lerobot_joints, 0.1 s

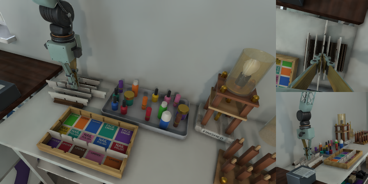R joints -28 47 104 0 28 -103, 713 366 63, 0 1 -100, 76 65 0, 4. Torso joints 76. Base. Camera 556 -288 589, 50 55 -67, 79 -61 9
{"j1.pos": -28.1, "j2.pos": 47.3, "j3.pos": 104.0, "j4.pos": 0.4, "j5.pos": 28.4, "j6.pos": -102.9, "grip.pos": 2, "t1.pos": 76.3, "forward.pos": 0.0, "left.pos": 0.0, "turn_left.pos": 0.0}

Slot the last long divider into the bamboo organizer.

{"j1.pos": -28.1, "j2.pos": 46.3, "j3.pos": 104.1, "j4.pos": 0.4, "j5.pos": 29.3, "j6.pos": -102.8, "grip.pos": 0, "t1.pos": 76.3, "forward.pos": 0.1, "left.pos": -0.1, "turn_left.pos": 0.0}
